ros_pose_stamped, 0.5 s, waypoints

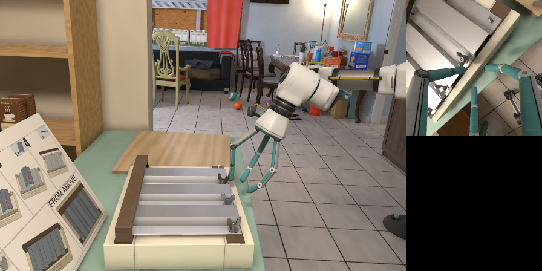R 572 38 85, 39 15 -91, -84 -33 -42, 51, tips 0 -28 198, 29 17 199, -29 17 200. Base. Camera 517 855 483, 18 -93 -32, -98 -21 4
pose: {position: {x: 0.5723, y: 0.0376, z: 0.0855}, orientation: {x: -0.806, y: 0.551, z: -0.121, w: 0.179}}
gripper: {position: 0.0507}
thumb: {thumb_x: 0.0000, thumb_y: -0.0276, thumb_z: 0.1984}
index: {index_x: 0.0293, index_y: 0.0166, index_z: 0.1994}
middle: {middle_x: -0.0294, middle_y: 0.0169, middle_z: 0.1999}
base: {forward: 0.0000, left: 0.0000, turn_left: 0.000}

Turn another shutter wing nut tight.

pose: {position: {x: 0.6019, y: 0.0313, z: 0.0849}, orientation: {x: -0.806, y: 0.550, z: -0.121, w: 0.179}}
gripper: {position: 0.0566}
thumb: {thumb_x: 0.0000, thumb_y: -0.0368, thumb_z: 0.1999}
index: {index_x: 0.0297, index_y: 0.0170, index_z: 0.1993}
middle: {middle_x: -0.0293, middle_y: 0.0169, middle_z: 0.2000}
